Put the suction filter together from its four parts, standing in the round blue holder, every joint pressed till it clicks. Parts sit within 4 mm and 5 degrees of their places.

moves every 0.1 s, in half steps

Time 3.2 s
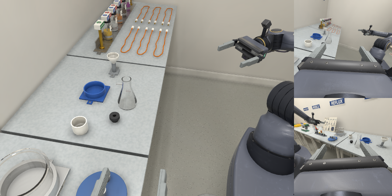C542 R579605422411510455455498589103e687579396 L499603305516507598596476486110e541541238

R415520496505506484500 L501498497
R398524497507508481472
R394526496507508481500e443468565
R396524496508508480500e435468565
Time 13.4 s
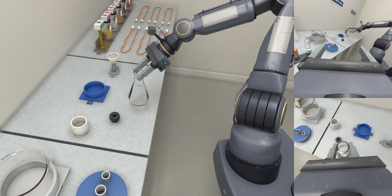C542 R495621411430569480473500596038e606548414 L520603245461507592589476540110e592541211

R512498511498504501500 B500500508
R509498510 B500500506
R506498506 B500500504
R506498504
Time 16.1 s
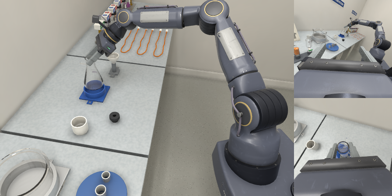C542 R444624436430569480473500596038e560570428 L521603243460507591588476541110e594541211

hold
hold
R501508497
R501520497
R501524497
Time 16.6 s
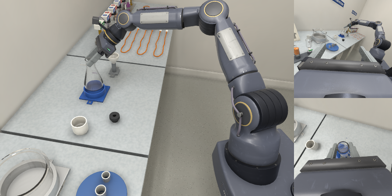C542 R444626436430568480473500596038e559571429 L521603243460507591588476541110e594541211

R502520499
R502524499
R504528499
R504524499
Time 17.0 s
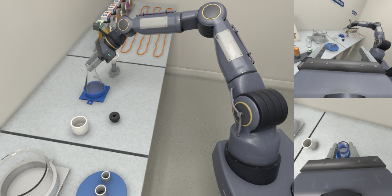C542 R443631436430568480472500596038e559574430 L521603243460507591588476541110e594541211

R503516501
R502508499
hold
hold
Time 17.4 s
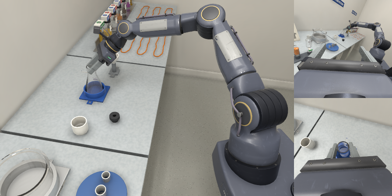C542 R443634436430568480473500596038e559575430 L521602243460507591588476541110e594541211

hold
hold
R502498499500500500530
hold
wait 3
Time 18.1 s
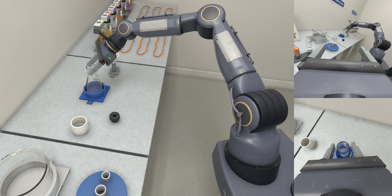C542 R443634436430568480473500596061e559575430 L521603243460507591588476541110e594541211

hold
hold
hold
R513478502
R527460500
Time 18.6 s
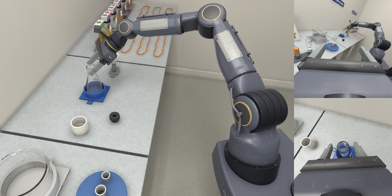C542 R445632437430568480473500596068e559575430 L521603243460507591588476541110e594541211

R549448482500494500503
R562456459500488500500
R567484434500482500500
R562516417500478500500
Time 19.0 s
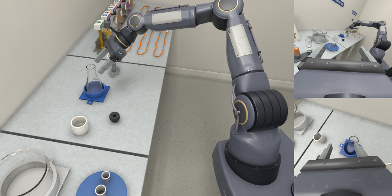C542 R456626427432568474464500593071e570566429 L521602243460507591588476541110e594541211

R556544413499478498500
R551556416500480500500
R547566424500482500500
R544570429500482500500
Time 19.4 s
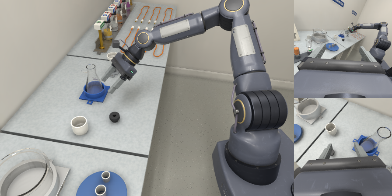C542 R466638410436569465452500588071e576567430 L521603243460507591588476541110e594541211

R545576431501482497500
R542572436499484498500
R537564444499486498500
R527548460500490500500e500532515
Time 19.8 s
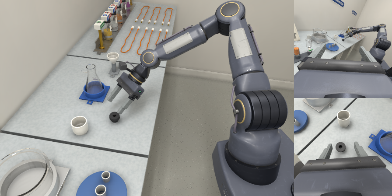C542 R474653398441569459443500582071e576573433 L521603243460507591588476541110e594541211

R516526478e499520509
R508510493500498500500e499510504
hold
hold
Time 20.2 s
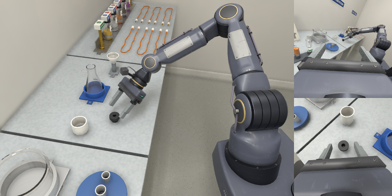C542 R475655397442570458441500581071e576576435 L521603243460507591588476541110e594541211

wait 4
R500500500
hold
hold
hold
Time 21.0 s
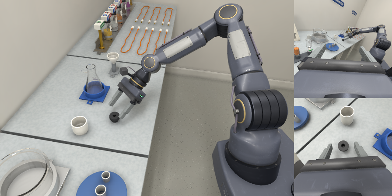C542 R475655397442570458441500581071e576576435 L521603243460507591588476541110e594541211

R499512496
R494526494
R489532491
R489528491500500500460
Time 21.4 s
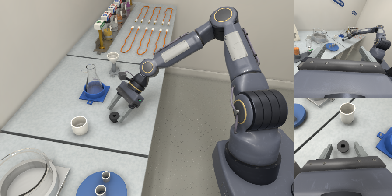C542 R473660395442569458441500581071e573579435 L521603243460507591588476541110e594541211

R489524491500500500460
R491518490500500500460
hold
R499500498501500502460
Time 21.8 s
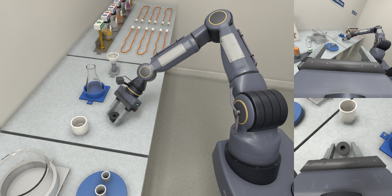C542 R471664394442570458441500581045e569581436 L521603243460507591588476541110e594541211

R502498499501500502460
R502498499500500500460
hold
hold
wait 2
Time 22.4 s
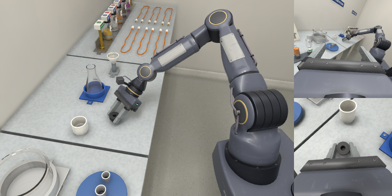C542 R471664394442569458441500581040e569581436 L521603243460507591588476541110e594541211

R502478499
R501454502
R495426510500502500500
R489410518500504500500
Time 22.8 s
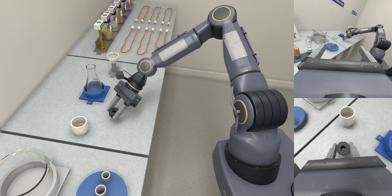C542 R471656395442570458442500581040e571576434 L521603243460507591588476541110e594541211

R477402533500508500500
R469408548500512500500
R457418562501516502500
R454432572501518502500e490484489
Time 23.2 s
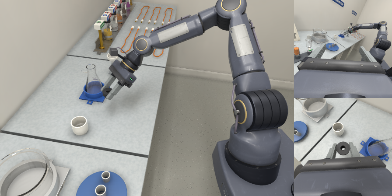C542 R464637404439570463449500586040e572566429 L521603243460507591588476541110e594541211

R449440577500520500500e481494493
R447442582500522500500e474496491
R444442581501522502500e467496490
R447444582501520502500
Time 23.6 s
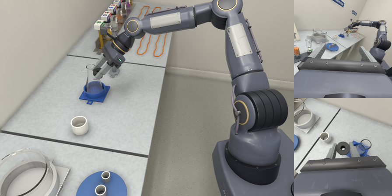C542 R453626421434570472461500592040e567565428 L521603243459507591588476541110e594541211

R451456577500520500500
R456470571500518500500
R466496551501514502500
R482520529501508502500
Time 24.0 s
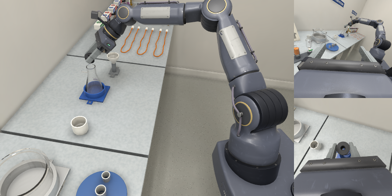C542 R444620435431569480473500596040e560567427 L521603243460507591588476541110e594541211

R495522512
hold
hold
hold
hold
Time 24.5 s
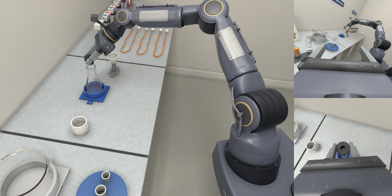C542 R443623436430569481474500597040e559569427 L521602243460507591588476541110e594541211

hold
R501498497
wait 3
R503510497
R503522497
R504526499
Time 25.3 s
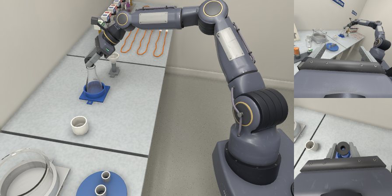C542 R443626436430569481474500597040e559570428 L521603243460507591588476541110e594541211

R502520499
R502522499501500497500
R502526499
R502526499
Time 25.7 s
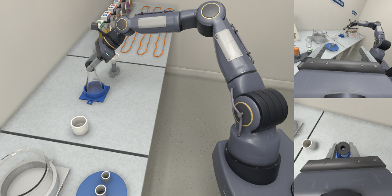C542 R443630436431570481474500597040e558572429 L521602243460507591588476541110e594541211

R504522499
R504532499499500496500
R504540499
R504540499
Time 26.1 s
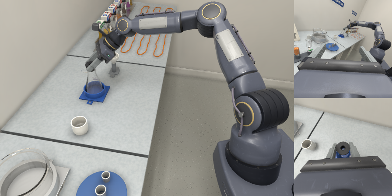C542 R443631436430569482474500597041e558573429 L522602243460507591588476541110e594541210

hold
R504538499499500492500
hold
hold
R504522499
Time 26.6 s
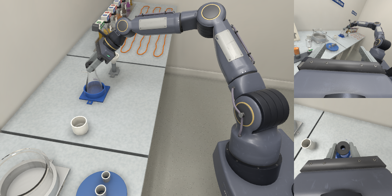C542 R443631436430569481474499596040e558574429 L522603243460507591588476541110e594541210

R503510497499502496500
R503498497
R503486497499500498500
R501484497
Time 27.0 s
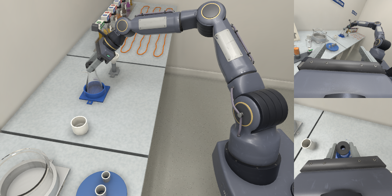C542 R443631436431570482474500597040e558572429 L521603243460507591588476541110e594541211

hold
hold
hold
R504502499
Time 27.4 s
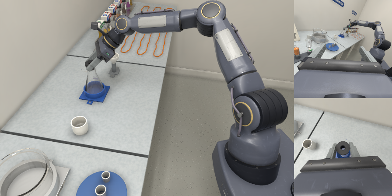C542 R443630436431570481474500597040e558572428 L521602243460507591588476541110e594541211

R504510499501500502530
hold
hold
hold
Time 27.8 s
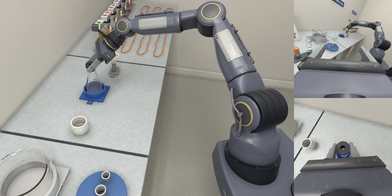C542 R443631436431570482474500597044e558573429 L521602243460507591588476541110e594541211

hold
hold
hold
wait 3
R516482503
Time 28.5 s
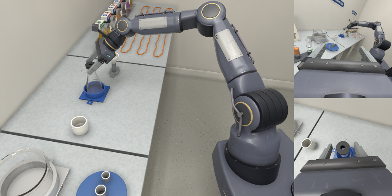C542 R443631436431570482474500597070e558573429 L521602243460507591588476541110e594541211

R533464510
R553446527500504500500
R561446546500508500516
R556474570499514503500
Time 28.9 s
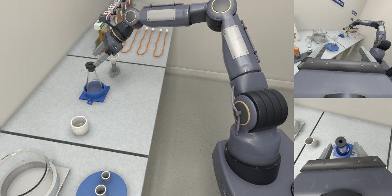C542 R452623441430570484477500597070e566566428 L521602243460507591588476541110e594541211

R543510589499520503500
R533538603499524503500
R526544601501524502500
R525548603501524502500
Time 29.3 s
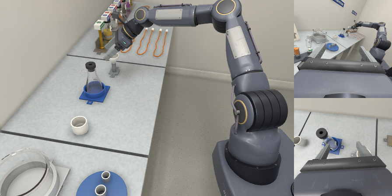C542 R459628460427569494492500600086e571570431 L521603243460507591588476541110e594541211

R525544599501524504500
R524538587501520504500
R519528565501516502500
R509514535
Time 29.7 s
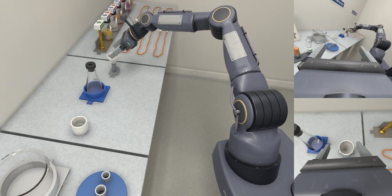C542 R463636478426567504506500600086e571578435 L521602243460507591588476541110e594541211

hold
hold
hold
hold
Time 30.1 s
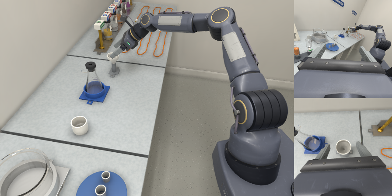C542 R464637479426567505507500600086e571579435 L521603243460507591588476541110e594541211

R497512499
R492528501
R487538500
R485534500501500502460
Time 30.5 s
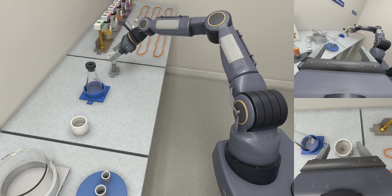C542 R461643480426567505507500600086e569582436 L521603243460507591588476541110e594541211

R485528500501500502460
R487520500500500500460
R493508498
R500500500500502500460
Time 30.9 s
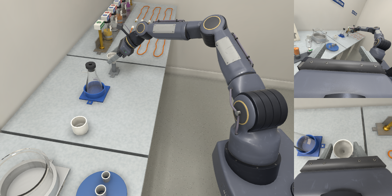C542 R459647480426567505507500600061e566586436 L521603243460507591588476541110e594541211

R502496499501502502460
R502498499500500500490
R501498497500500500490
R501498497500500500490
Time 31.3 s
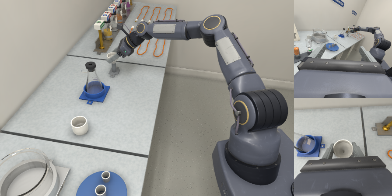C542 R459647480426567506508500600057e566586436 L521602243460507591588476541110e594541211

hold
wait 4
R502476499
R502452499
R503422501
